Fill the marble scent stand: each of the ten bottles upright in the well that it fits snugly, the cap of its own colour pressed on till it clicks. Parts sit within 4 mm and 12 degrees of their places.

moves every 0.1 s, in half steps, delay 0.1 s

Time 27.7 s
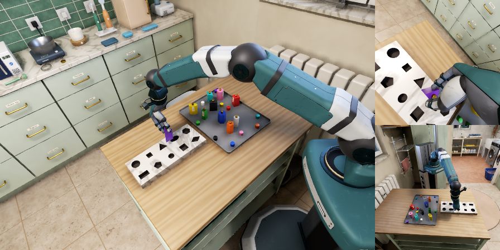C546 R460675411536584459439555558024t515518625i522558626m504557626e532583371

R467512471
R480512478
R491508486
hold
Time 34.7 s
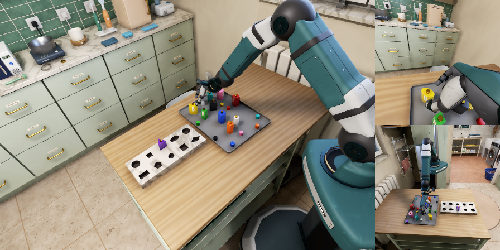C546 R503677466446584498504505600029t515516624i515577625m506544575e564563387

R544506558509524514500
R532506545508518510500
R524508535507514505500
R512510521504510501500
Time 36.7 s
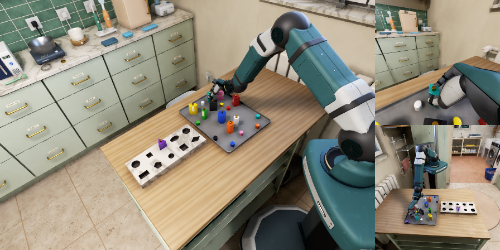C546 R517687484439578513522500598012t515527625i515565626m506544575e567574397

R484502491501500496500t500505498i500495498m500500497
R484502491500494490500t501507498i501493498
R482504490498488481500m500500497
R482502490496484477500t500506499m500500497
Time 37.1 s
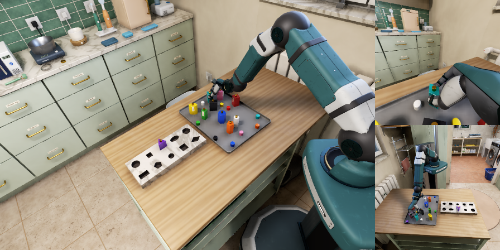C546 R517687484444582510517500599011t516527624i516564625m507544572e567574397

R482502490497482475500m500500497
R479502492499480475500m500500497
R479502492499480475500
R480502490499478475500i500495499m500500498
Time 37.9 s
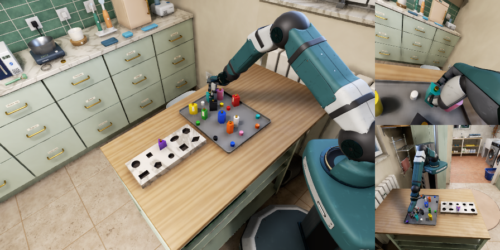C546 R516687485474596496485500599011t516528624i515564625m507544567e566574397

R480502488505474476500
R480502488507474477500
R480502488508472479500
R480502486508472479500
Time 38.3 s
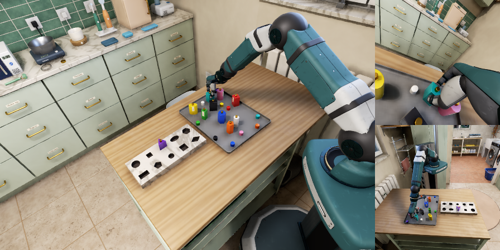C546 R516687485491600497462500593011t516528624i515564625m507544567e566574397

R480502486508474479500
R480502486510474480500
R480502486512474482500
R480502486512474482500
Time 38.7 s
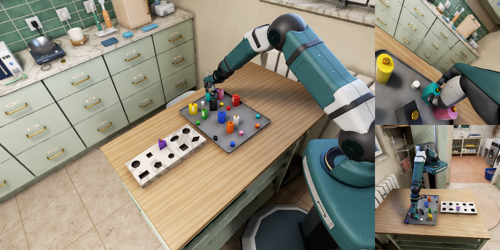C546 R516687484503600502447500585011t516528624i515564625m507544567e565575396

R480502486512474482500
R482502486514476482500
R483502484513476484500
R481502484513478484500
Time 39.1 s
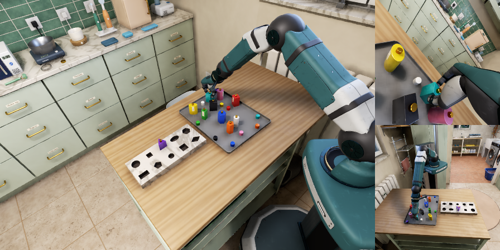C546 R516688484513598512431500573011t516528624i515564625m507544567e564574396

R481502484513478486500
R483502482515480487500
R483504482514482489500
R483506484
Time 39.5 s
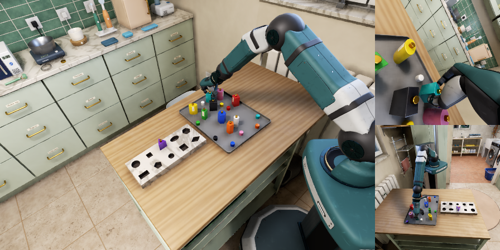C546 R516688484518596523421500561011t516528624i515564625m507544567e563574395

R484510487503498496500
R484510489
hold
R484494487
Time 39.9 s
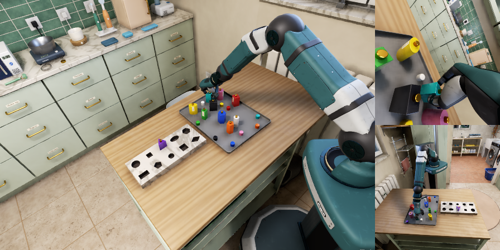C546 R516688484518595525420500560011t515528624i515564625m507544567e563574395

R484476487
R483452482
R481434474502500498500
R472428454502496498500
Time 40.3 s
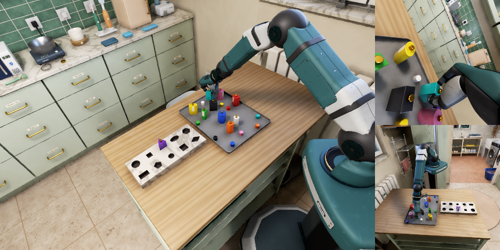C546 R515680483518595525420500559011t515528624i515564625m507544567e565568392

R465432430500494498500
R457446400500490498500
R451466376500486498500
R445484363500484498500
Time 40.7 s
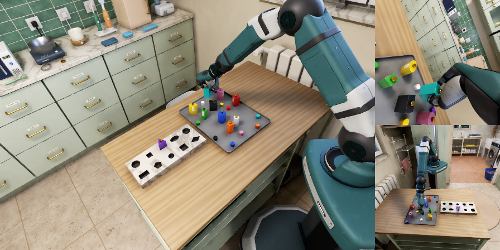C546 R511668467516595527415499553011t515528624i515564625m507544567e566556381

R442496358500484498500
R441502354500482498500
R442506350500480498500
R442508350500480498500
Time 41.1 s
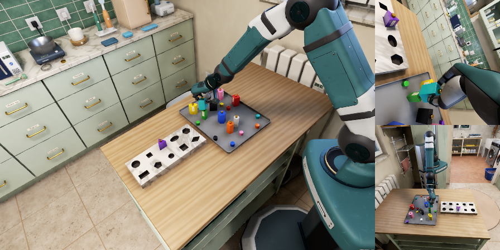C546 R504668442512595529408499540011t515528624i515564625m507544567e564549370

R443514354500480498500
R445520365500482498500
R450526380500484498500
R457532398500488498500
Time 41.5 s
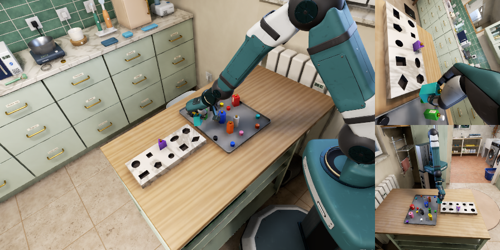C546 R497671420508595530404499526011t515528624i515564625m507544567e561547363

R463536417500492498500
R469532439
R475528452
R477516461502500498500
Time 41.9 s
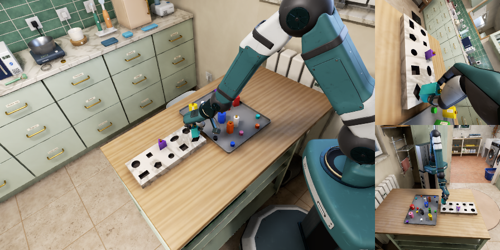C546 R495678413506595530402500522011t515528624i515564625m507544567e557550362

hold
hold
hold
R478504467
R476506465502500498500
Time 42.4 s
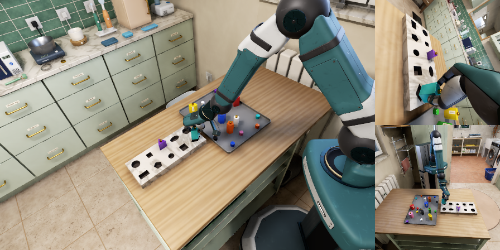C546 R495678413506595530402500521011t515528624i515564625m507544567e556550363

R476506465
R478506467
R480510467
R480514469
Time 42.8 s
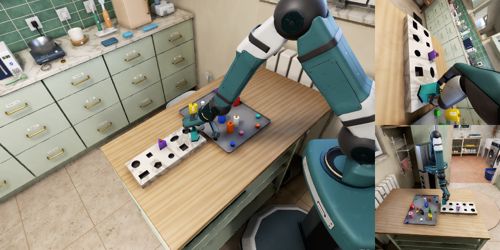C546 R494680412506595530402500520011t515528624i515564625m507544567e555551363

R481518470
R481520470
R481520470
R480520469
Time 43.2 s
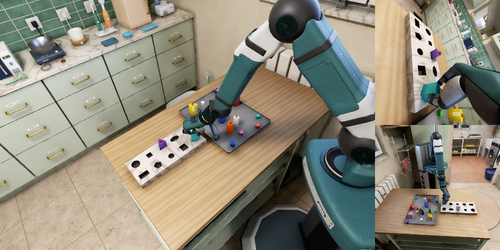C546 R494684412506595530402500520011t515528624i515564625m507544567e553553364

R481520470
R481516470
R481510470
hold
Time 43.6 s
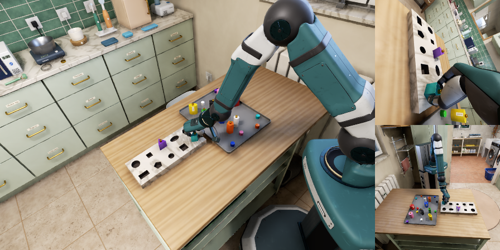C546 R494686412506595530402500520011t515528624i515564625m507544567e551555366

hold
R480502469t501503499i501497499
Rt501500500i500499500
R480500469t500498500i500502500
R481498470t500496500i500505500
R481488470t500490500i500512500m500500502
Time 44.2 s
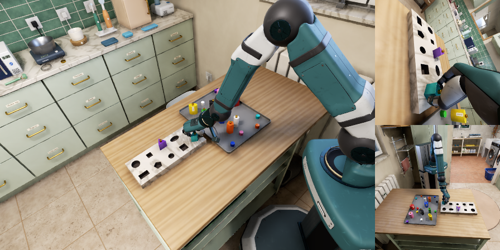C546 R494686412506595530402500520015t515525624i515566625m507544567e551555365

R483476472t500488500i500514500m500499503
R489460482502506498500t500491500i500510500m500500505
R503450496500512498500t500496500i500504500m500500505
R522452525496524499500
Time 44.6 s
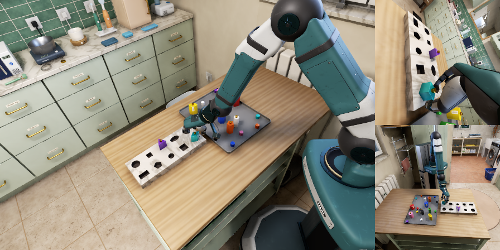C546 R496679414507595529403500523032t515514624i515579626m507544572e557550363

R541462551494536501500
R554478568489544504500m500500501
R559490573487550506500
R561498575486552507500
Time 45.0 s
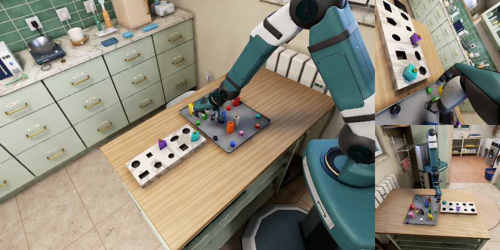C546 R512673433510598516416500554032t515514624i515579626m507544574e566547367

R560500577488552508500
R562502579490552510500
R564502580490552510500
R567504583491552513500
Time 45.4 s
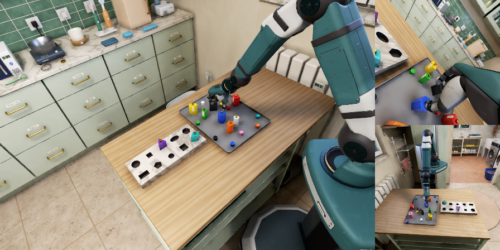C546 R528673451505600503440500580032t515514624i515579626m507544574e572548375

R569506585494550511500
R566508580496544509500
R559512571496536507500
R546514556499528506500
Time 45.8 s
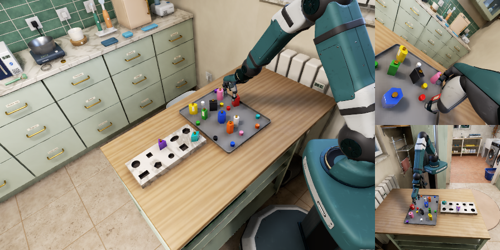C546 R543675468497600498465501594032t515514624i515579626m507544574e578552383

R532516543500520502500
R517518526502510500500
R506518511502506498500
R498512500
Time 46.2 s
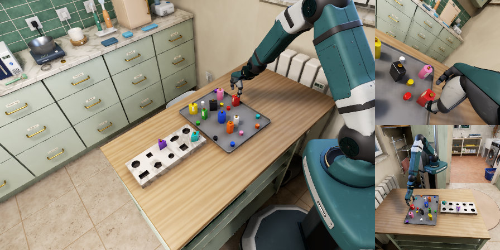C546 R548678474496600498472500596032t515514624i515579626m507544574e581556388

hold
hold
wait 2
R485500493
R481500494
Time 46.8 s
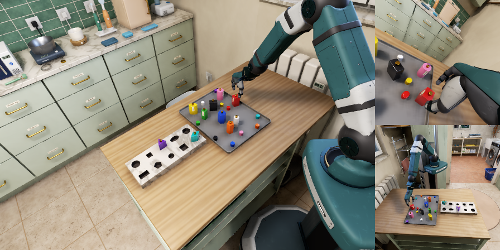C546 R549678474496600499472500596032t515514624i515579626m507544574e581556389

R479500494
R477500493500500500500
R479500492
hold
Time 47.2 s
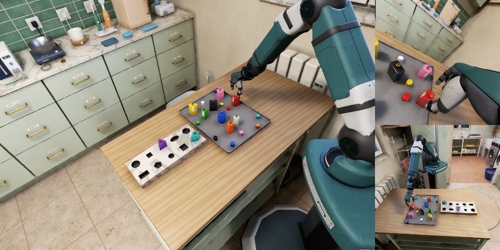C546 R547678474495600499472500596032t515514624i515579626m507544574e580556389

hold
hold
R491514492501498496500t500505500i500495500
R496528491
R493536493501498496500t500505500i500494500
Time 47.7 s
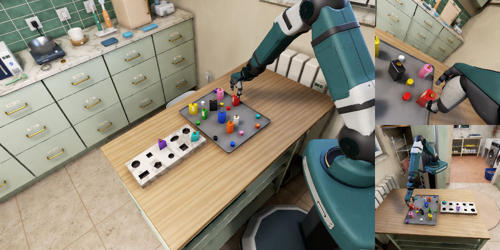C546 R548681474497600499471500596027t515517624i515576626m507544574e580558390

R491534492t500504500i500494500
R489526492502500498500t500504500i500494500
R487516491502500498500t500504500i500494500
R487508491t500504500i500494500
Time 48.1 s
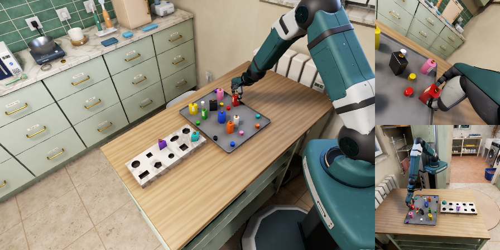C546 R549686474497600499470500595019t515522624i515569626m507544574e579561393

Rt500504500i500494500
Rt500504500i500494500
R487502493500502500500t500501500i500497499
R487504493499508504500t500505499i501494498m500500498
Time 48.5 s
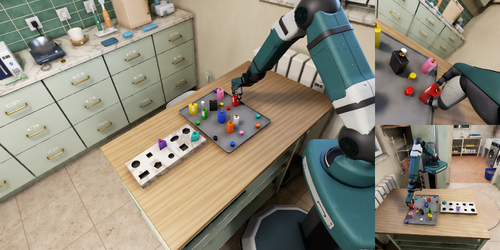C546 R549686474497600499470500595016t515524625i515565626m507544574e579561393

R489506494498516508500m500500497
R489506492498520512500t501507499i501493499m500500497
R489504492497522514500m500500497
R489504492497524514500
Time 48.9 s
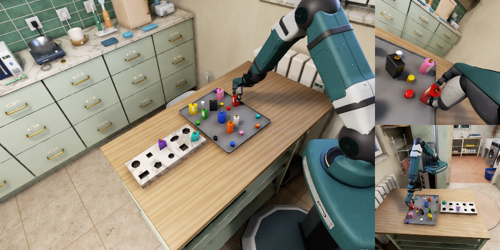C546 R549687474488599498482500598015t514524625i515564626m507544571e580561393

R491506492497524516500m500500497
R491506492499524516500
R491506492499522516500
R491504492501520515500m500500498
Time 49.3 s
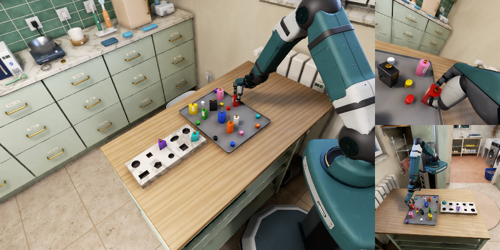C546 R549687474476597499498500600015t514524625i515564626m507544568e580561393

R491506492502518513500
R489508492500512508500
R489512492
R487512491
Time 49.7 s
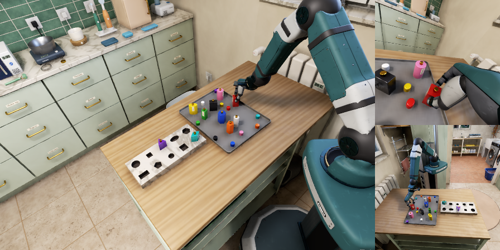C546 R549687474470595502506500600015t515524625i515564626m507544566e580562394

hold
R485488491
R482466486
R472444478500498498500
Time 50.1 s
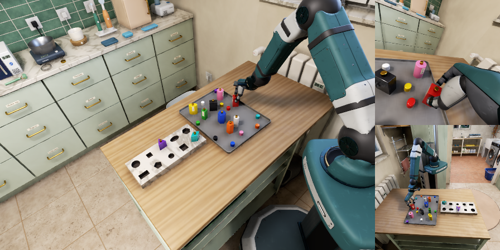C546 R548683473470595501506500600015t515524625i515565626m507544566e581560392

R459432461500494498500
R436432441502488498500
R416440418500484498500
R401452403500480498500
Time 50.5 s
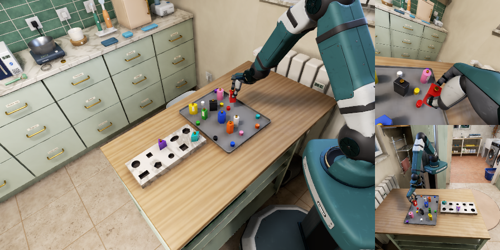C546 R540671464470595499497500600015t515524625i515565626m507544566e580550381

R392462395500476500500
R385474390500476500500
R382482385500474498500
R381490381500474498500
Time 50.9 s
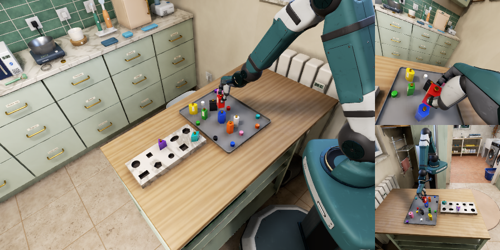C546 R522665445470595494479500598015t515524625i515565626m507544566e575544370

R381494379500474498500
R380498376500474498500
R380502374500472498500
R382508373500474498500
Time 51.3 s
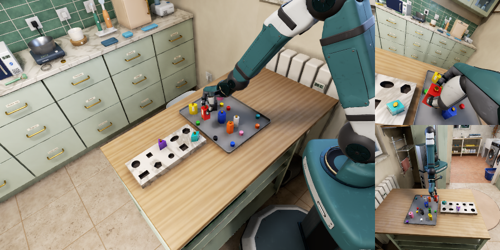C546 R503664425473595488459500591015t515524625i515565626m507544566e569543363

R386516374500474500500
R395526381502478500500
R407536394502482500500
R428544412502488500500
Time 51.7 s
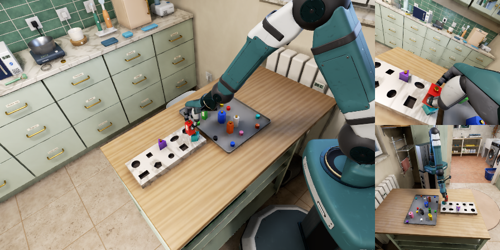C546 R487669408475595483444500583015t515524625i515565626m507544566e560546360

R445548430502492498500
R462544446
R472534456
R479518463502502500500
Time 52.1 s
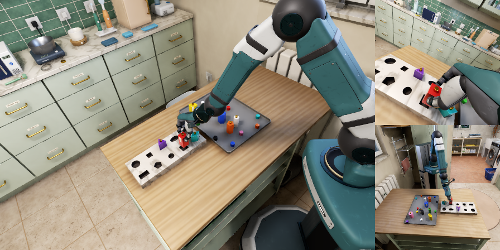C546 R482677403476595481440501580015t515524625i515565626m507544566e553552361

R480506466
hold
hold
R480506469502504500500
R480510469
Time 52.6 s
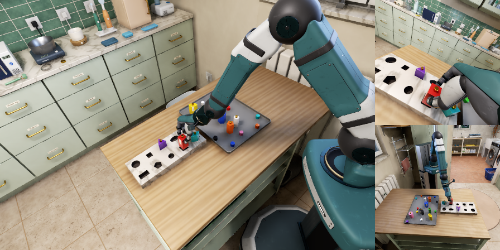C546 R482678403475595481441500580015t515524625i515565626m507544566e552552361

R480514469
R480516469504502501500
R482518468
R482520468
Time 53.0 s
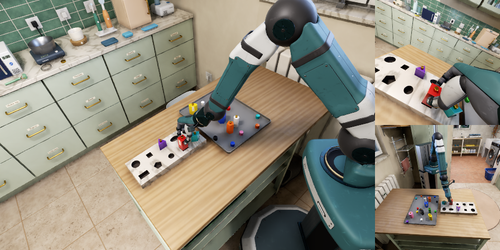C546 R481681403474595482441499581015t515524625i515565626m507544566e550555363

R482520468
R482522468
R482520468
R481516470
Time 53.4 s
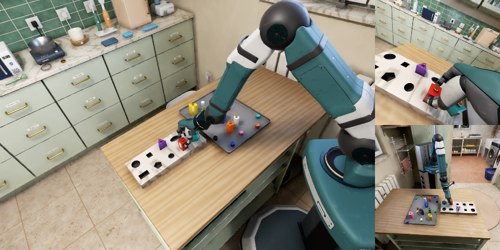C546 R481685403474595482441499581015t515524625i515565626m507544566e548557364

R484510468
hold
hold
hold
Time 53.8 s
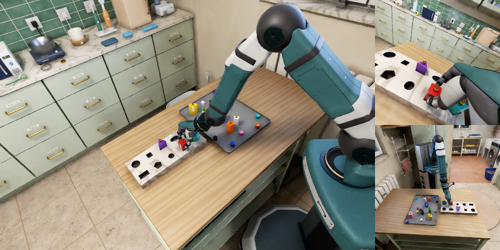C546 R482686403473595482441499581016t516523625i515565626m507544566e548558364

Rt500503499i500497499
R482502468t499500500i500499500
R481500470t500498500i500502500
R481498470t500496500i500504500
R481490470t500490500i500513499m500500502
R485480471m500500505
R500472478503504496500t500497500i500508500m499500506
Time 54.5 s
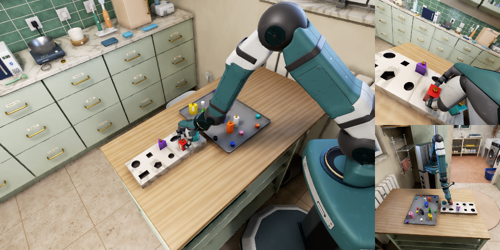C546 R482684403474595482441499581029t515515625i515576626m507544568e549556364

R518466489503506495500i500502500m499500505
R542472504506508491500i500499500
R562480516509506487500m500500502
R577490525513502484500
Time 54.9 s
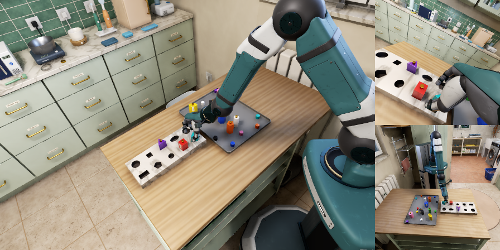C546 R494678409478596485444500583029t516516625i515577626m506544573e557550364

R584496531514500480500
R587500535514498478500t500501500
R586502539515498476500
R584502539514498478500
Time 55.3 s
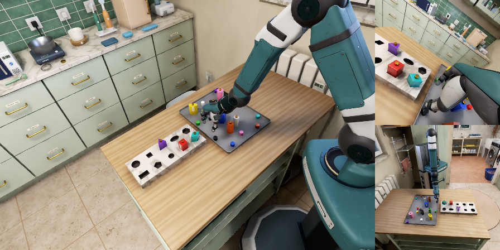C546 R516677421491599494442499581029t516516625i515577625m506544574e567546367

R580502538512500480500
R571502534511504484500
R560504528509506487500
R545504521506506491500
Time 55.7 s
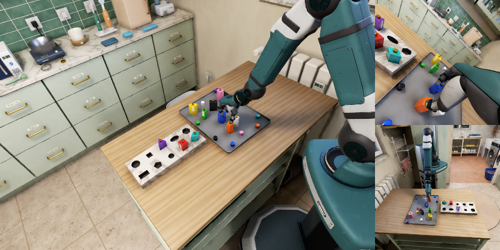C546 R534678431501600500443500582028t516517625i515577625m506544574e575545370

R531504516505506493500
R518504510503506495500
R506506501501506496500
R493504495
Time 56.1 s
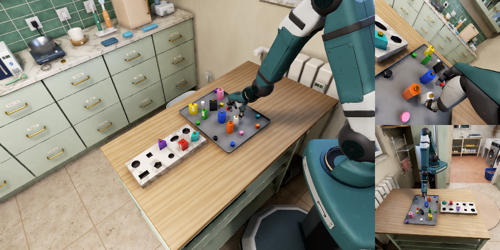C546 R542678436503600502446500584028t516517625i515577625m506544574e578545372

hold
R484500489502502498500
hold
hold
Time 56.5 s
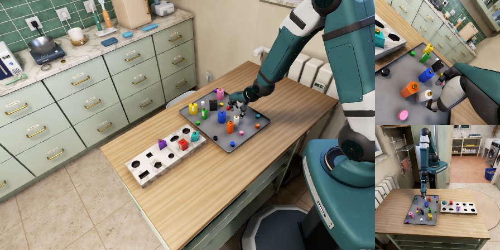C546 R543678436503600502446500584028t516517625i515577625m506544574e578545373

R480516486t500505500i500495500
R480528486
R480536488t500505500i500495500
R482534488t500505500i500495500
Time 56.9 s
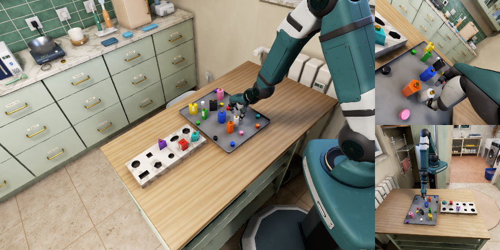C546 R543683436504600502446500584022t516521625i515573626m506544574e576548376

R482526488t500505500i500495500
R482518486t500505500i500495500
Rt500505500i500494500
Rt499506500i500494500
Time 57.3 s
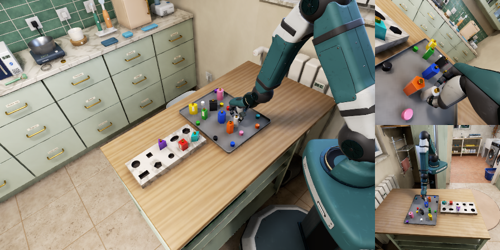C546 R543687436504600502446500584013t516527625i515567626m506544574e575550379

Rt499506500i500494500
Rt500502499i500497499
Rt501505498i501494498m500500498
R480500486m500500497
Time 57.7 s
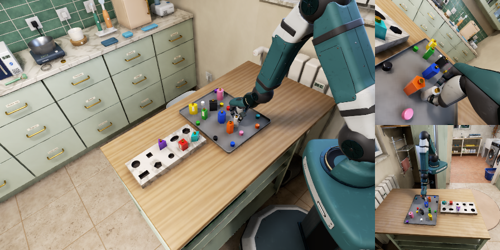C546 R543686436504600502446500584011t515528625i515564626m506544574e575550379

R480490486t501508498i501493498m500500497
R480474486m500500497
R478452486
R473430482500500498500m500500497
